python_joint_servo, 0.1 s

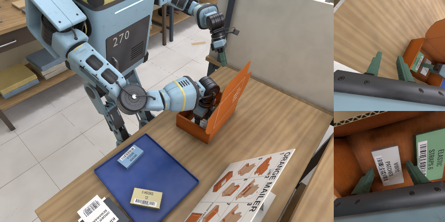R joints 67 1 -75 66 52 -87 64, 467 25 804, 0 0 -100, 5 100 0, 76. L joints 13 61 -11 128 50 -70 -121, 408 337 930, 49 -17 -86, 24 -92 32, 36. Torso joints 495. Base. Camera 720 -615 1582, -40 56 -73, 82 58 0
right.servo_j([1.173, 0.023, -1.309, 1.149, 0.913, -1.511, 1.114])
right.gripper.move(0.076)
left.servo_j([0.220, 1.073, -0.191, 2.240, 0.875, -1.223, -2.118])
left.gripper.move(0.036)
torso.move(0.495)
base.move(0.000, 0.000, 0.000)

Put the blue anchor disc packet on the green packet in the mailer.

right.servo_j([1.208, 0.045, -1.277, 1.237, 0.938, -1.594, 1.149])
